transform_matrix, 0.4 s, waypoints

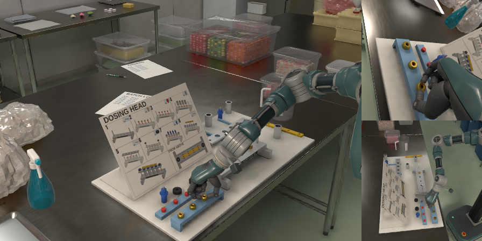R 509 -38 49, -2 -1 -100, 89 46 -2, 7, tips 18 30 107, 19 61 108, 6 43 71, -10 41 63, -21 39 57. Base. Camera 117 928 861, 39 -80 -45, -90 -43 -1
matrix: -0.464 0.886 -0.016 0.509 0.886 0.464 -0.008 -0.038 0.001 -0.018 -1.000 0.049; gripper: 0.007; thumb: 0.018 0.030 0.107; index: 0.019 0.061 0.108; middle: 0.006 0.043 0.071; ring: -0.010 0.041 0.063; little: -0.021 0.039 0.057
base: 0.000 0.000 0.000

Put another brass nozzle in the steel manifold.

matrix: -0.464 0.885 -0.016 0.504 0.886 0.464 -0.008 -0.050 0.000 -0.018 -1.000 0.100; gripper: 0.000; thumb: 0.018 0.035 0.104; index: 0.020 0.053 0.103; middle: 0.006 0.043 0.066; ring: -0.010 0.042 0.058; little: -0.021 0.040 0.053
